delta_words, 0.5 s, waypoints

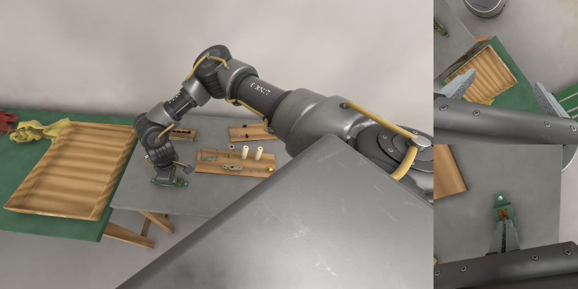R -174 653 292, -1 100 0, -10 0 -99, 3. L -573 255 83, 0 100 0, -82 0 -57, 110. Head -35 55. Camera 699, 0 82 57, 100 0 0

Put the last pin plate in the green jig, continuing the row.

R down 2 close 3 L right 0 tipaway 0
